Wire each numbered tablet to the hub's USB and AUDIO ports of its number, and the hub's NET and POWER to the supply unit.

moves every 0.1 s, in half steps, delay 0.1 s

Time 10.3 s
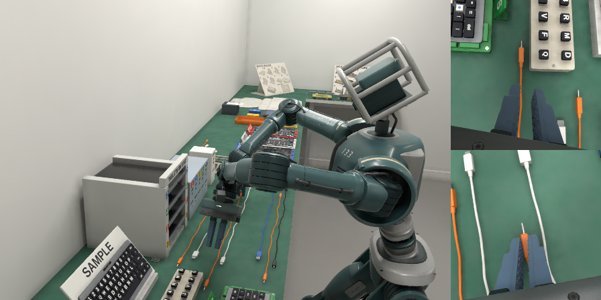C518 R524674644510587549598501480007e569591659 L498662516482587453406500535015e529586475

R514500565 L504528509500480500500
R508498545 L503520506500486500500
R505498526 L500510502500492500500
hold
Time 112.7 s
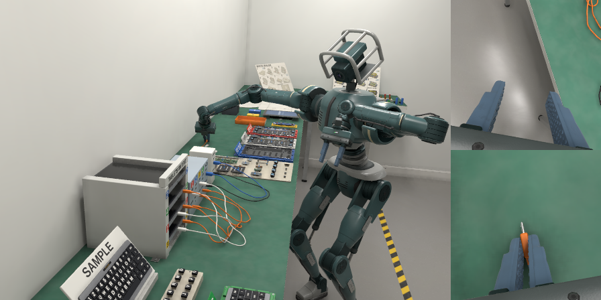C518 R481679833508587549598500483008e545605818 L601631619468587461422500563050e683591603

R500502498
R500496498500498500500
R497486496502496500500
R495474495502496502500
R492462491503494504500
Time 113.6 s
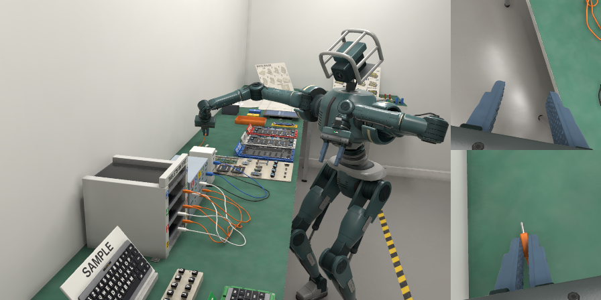C518 R478667830502585553600504491008e547602821 L601631619468587461422500563050e683590603

R484408477509482506500
R483404473511480506500
R482402469512478508500
R480400467512476508500
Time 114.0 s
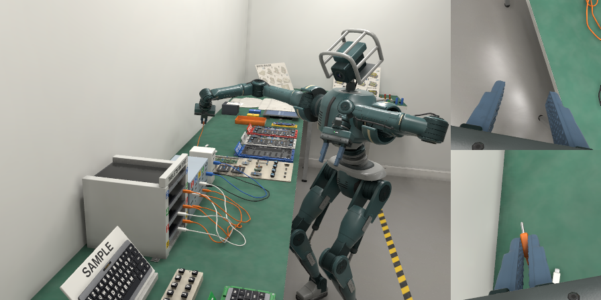C518 R475647825491581558600508505008e549598822 L601631619468587461422500563050e683590603

R482400467512476508500
R481398463514474510500
R480400459514474510500
R482400456514472510500
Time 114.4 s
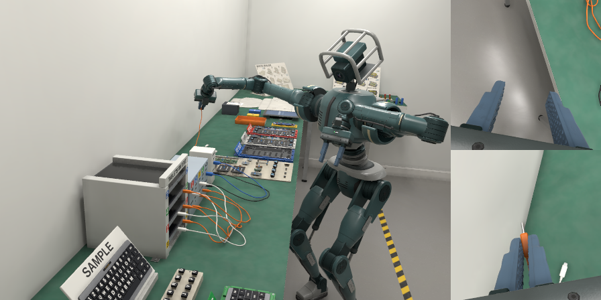C518 R471625818473574562596514525008e549593822 L601631619468587461422500563050e683590603

R482400455514470512500
R482400455514470512500
R482400455514472510500e499462482
R482402455516472509500e501460482
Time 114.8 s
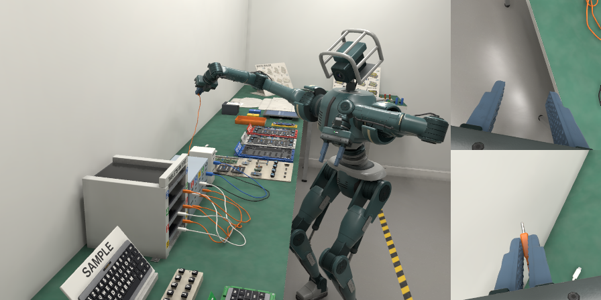C518 R467602808454565561587518547008e549587819 L601631619468587461422500563050e683590603

R481400453516470511500
R483400452514470512500
R483400452514470512500
R483400452514470512500
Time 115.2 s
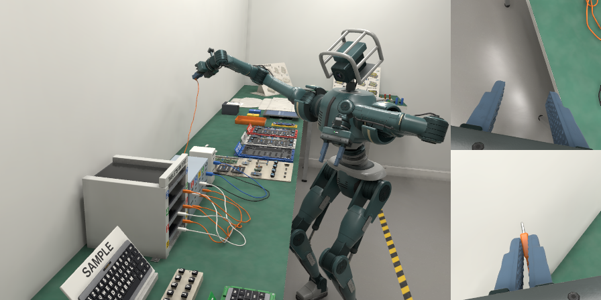C518 R463580798436553555573518566008e549579815 L601631619468587461422500563050e683590603

R483400452514470512500
R483400452514470512500
R483400450514470510500
R485400450514472512500
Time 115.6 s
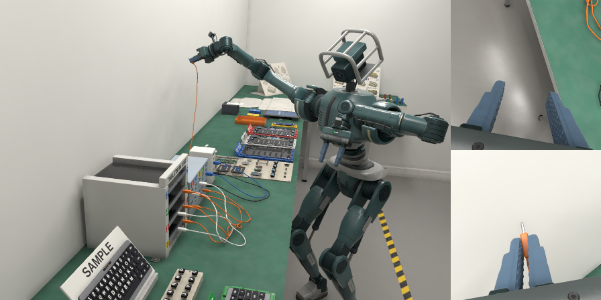C518 R460558787421542544554515583008e549572809 L601631619468587461422500563050e683590603

R487400448514470512500
R491406449514472510500
R497410448512474510500e512462465
R507420446512476510500
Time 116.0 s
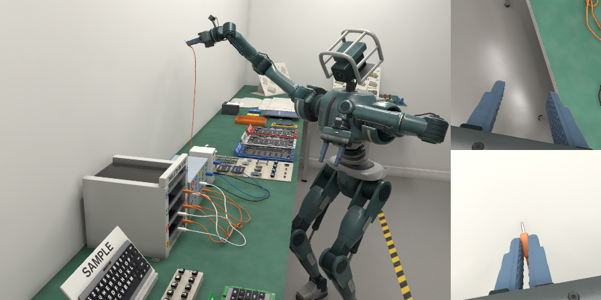C518 R457536776410531529534509594008e550564801 L601631619468587461422500563050e683590603

R518432444510478508500
R528444442507480507500
R538454440507482505500
R550464438505486503500
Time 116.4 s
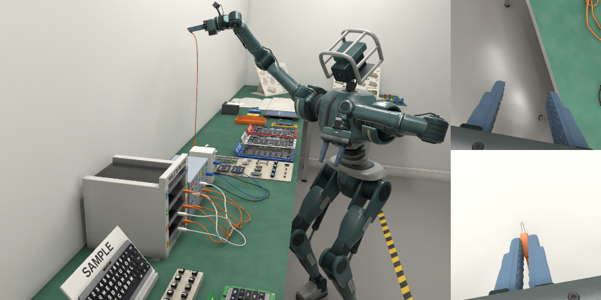C518 R461521764404524516517503599008e553557795 L601631619468587461422500563050e683590603

R562476436504490501500
R570486435502490502500
R575494434500492500500
R582498435500494498500
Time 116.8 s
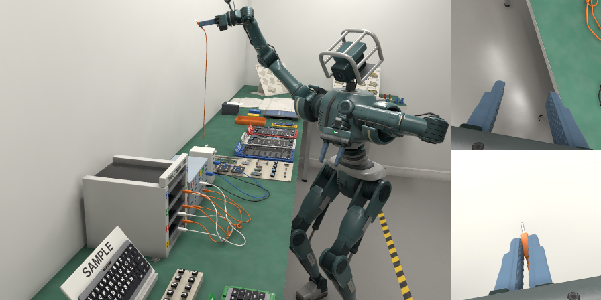C518 R474515749402521507507500600008e555553794 L601631619468587461422500563050e683590603

R583500432500496498500
R583500432500496498500
R583500432500494498500
R584500434500494500500
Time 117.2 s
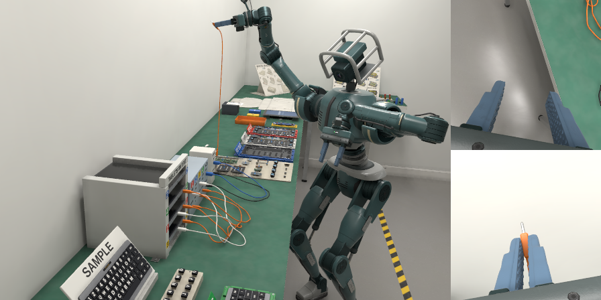C518 R492515735402522503503500600008e559549790 L601631619468587461422500563050e683590603

R584500434500494500500
R583500432500496498500
R583500432500496498500
R583500432500494500500e535472455
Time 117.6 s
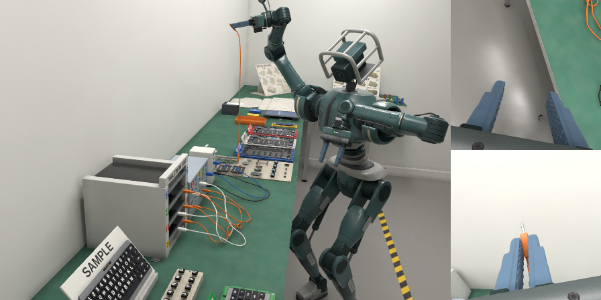C518 R511515720403522499499500600008e563544783 L601631619468587461422500563050e683590603

R583500432500494498500
R583500432500494498500
R585500432500494500500 L500500500
R584500434500494500500
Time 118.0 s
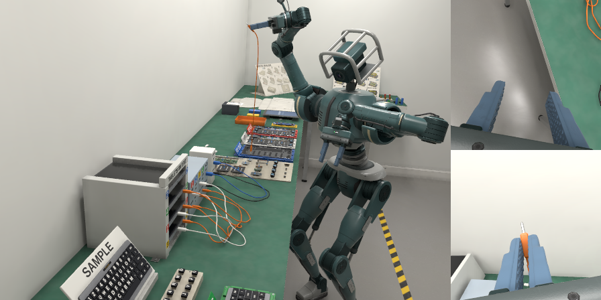C518 R530515705403523495495500600008e571538772 L601631619468587461422500563050e683591603

R582500435
R576500438500496498500
R571500443500494500500
R561500453500494500500
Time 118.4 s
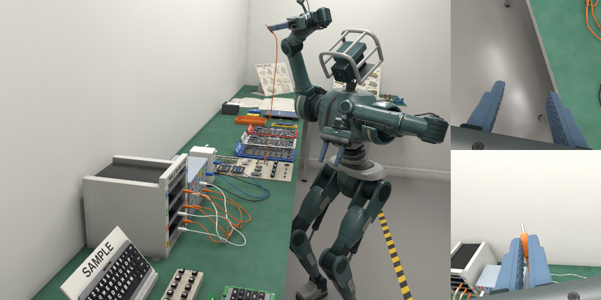C518 R548515691403524492492500600008e581535759 L601631619468587461422500563050e683591603

R552500460
R543500466500498500500
R535500471500498500500
R525500479500498500500
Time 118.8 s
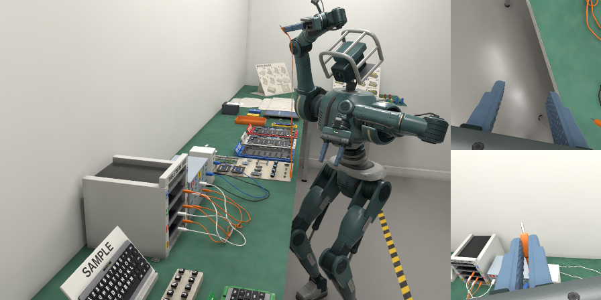C518 R560515682404524489489500599008e589535751 L601631619468587461422500563050e683591603

R516500487
R509498494
hold
R500500500
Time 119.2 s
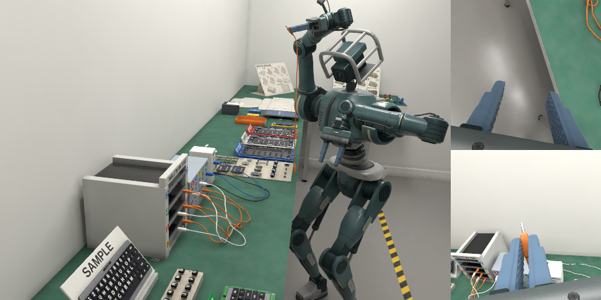C518 R564515678404524488488500599008e593535747 L601631619468587461422500563050e683591603

hold
hold
hold
B501502498
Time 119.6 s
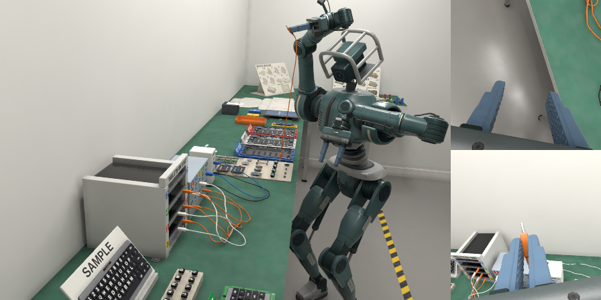C518 R564515678404524488488500599008e593535747 L601631619468587461422500563050e683591603

B501505496
B502508494
B503510493
B503512491
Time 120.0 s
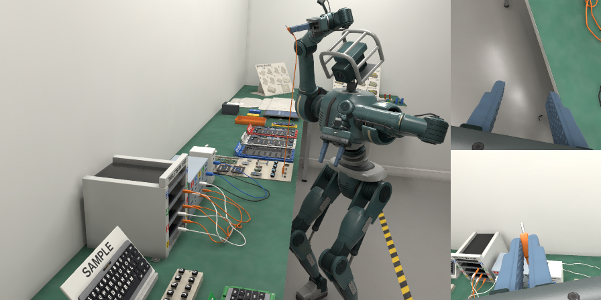C518 R564515678404524489489500599008e593535746 L600631618468587462423500564050e682591601

B504514489
B505517486
B505519485
B506521483
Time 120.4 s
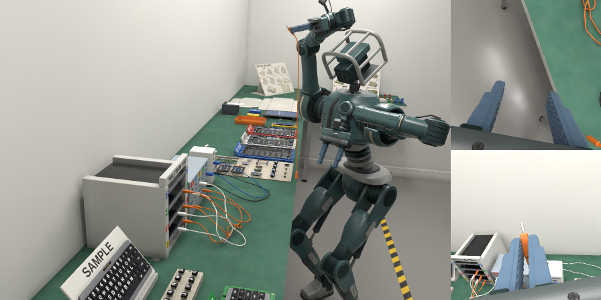C518 R564515674403524492492500600008e596535742 L598631613467587463425500566050e679591594

B507523482
B507525480
B507527479
B508529478
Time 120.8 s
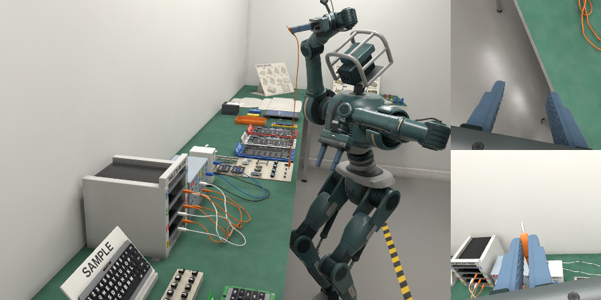C518 R564515669403524498498500600008e599535735 L594631606465587465429500570050e675591582

B509530476
B510531475
B510533474
B510535473
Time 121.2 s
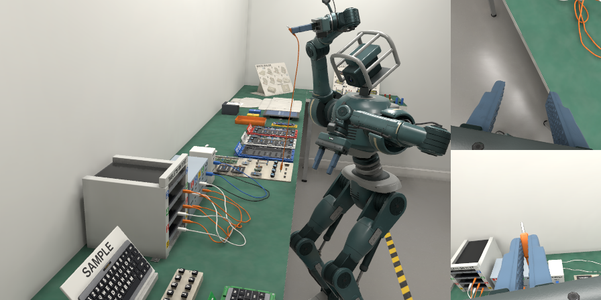C518 R564515662403524505505500600008e603535725 L589631598462587467434500575050e667591568

B510536472
B510536471
B511537470
B512538470
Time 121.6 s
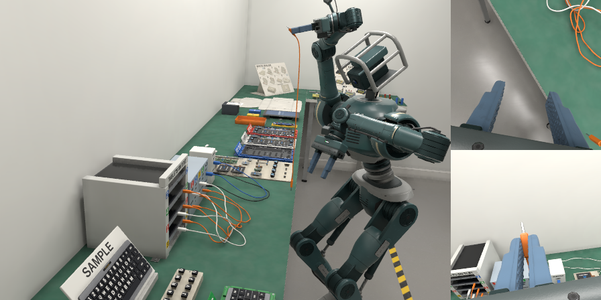C518 R562515654404524513514500599008e607535714 L582631588460587471441500581050e658591551

B512539470
B511539469
B511539469
B512539469
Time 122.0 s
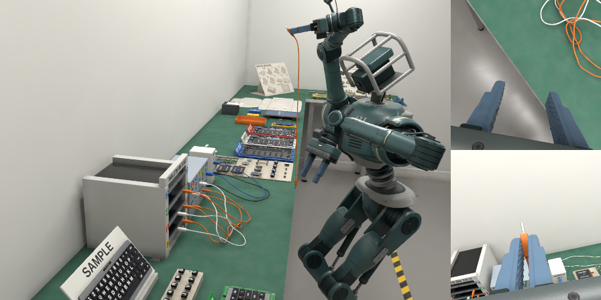C518 R560515646405524522523500597008e611535701 L574631577457587475449500586050e645591534

B512539469
B511539469
B511539469
B511538470
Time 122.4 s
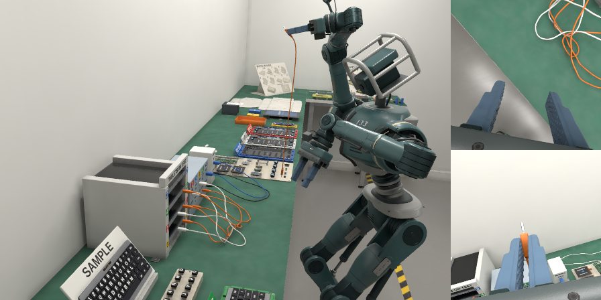C518 R557515638408524531532500595008e613535687 L564631568455587479457500590050e631591518

B511537471
B511536471
B511536472
B510535473
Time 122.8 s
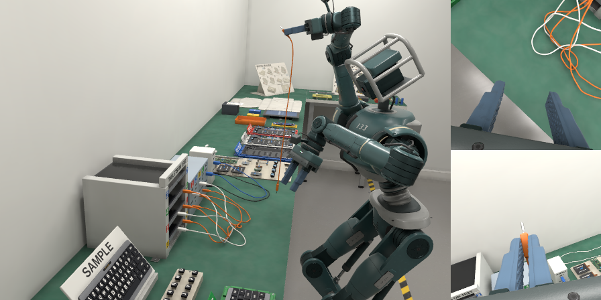C518 R553515630411524539541500591008e613535674 L554631560453587483466500594050e616591504

B510533474
B509532475
B509530476
B508529477
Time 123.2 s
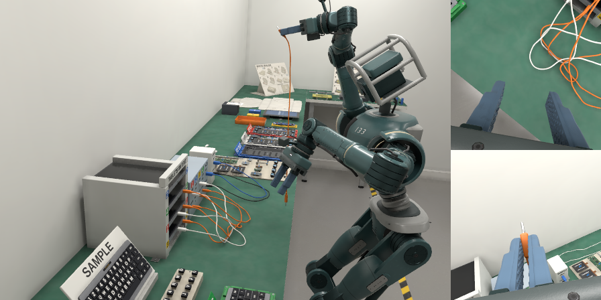C518 R549515623415524546548500588008e613535663 L544631554452587487474500596050e602591493

B508527479
B507525480
B507523482
B506521483
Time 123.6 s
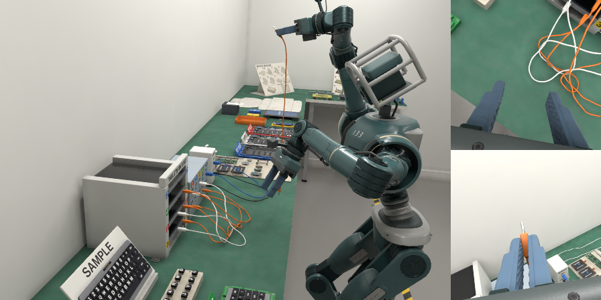C518 R546515618418524552554500584008e612535653 L536631549451587490480500598050e589591485

B505519485
B504517487
B504514489
B504512490
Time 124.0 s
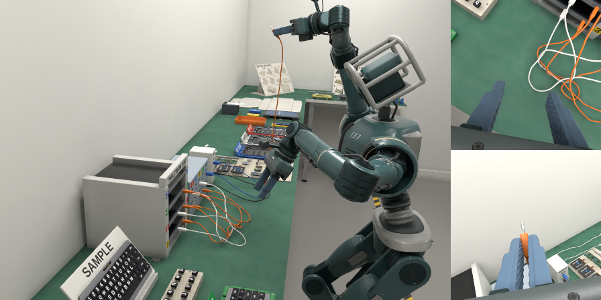C518 R543515615421524556558500582008e611535647 L530631546451587492485500599050e581591479

B503510492
B502508494
B501505496
hold
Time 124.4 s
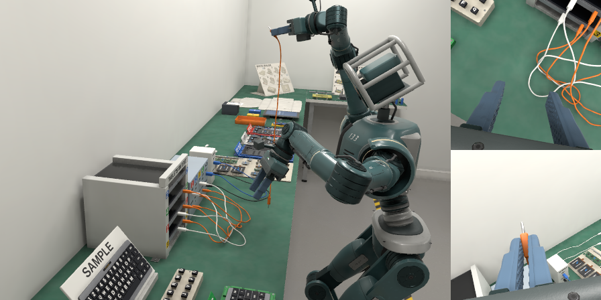C518 R542515613422524558560500580008e610535643 L527631545450587494487500599050e575591477

hold
hold
hold
hold
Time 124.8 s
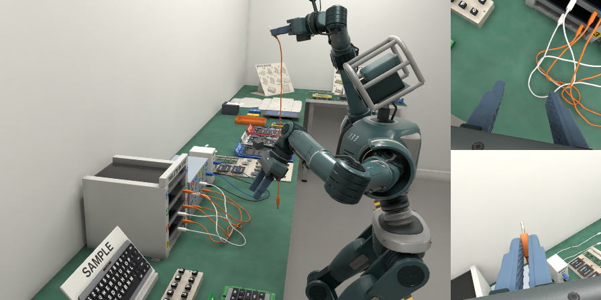C518 R542515613422524558560500580008e610535643 L527631545450587494488500599050e575591476

hold
hold
hold
hold
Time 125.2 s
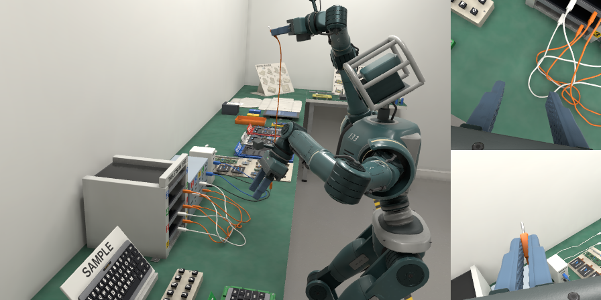C518 R542515613422524558560500580008e610535643 L527631545450587494488500599050e575591476

hold
R501506504 L500502500500498500500
R504516509500502500500 L500502500500496500471
R505530517500506500500 L502504502500492500500
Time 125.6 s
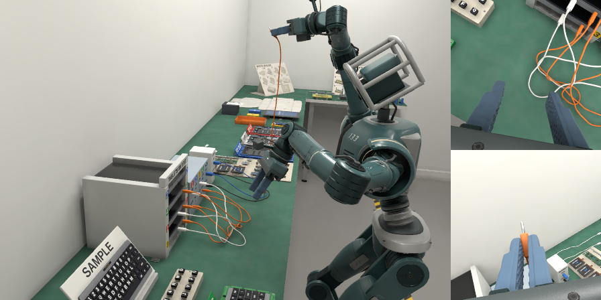C518 R542515613422524558560500580008e610535644 L527631545450587494487500599050e575591477

R508542523500508500500 L502506502500488500500
R508550533500508498500 L503510504500484500500
R507554541497510496500e503500542 L505512503500480500500
R507552550495512497500e511496541 L505514503500478500500
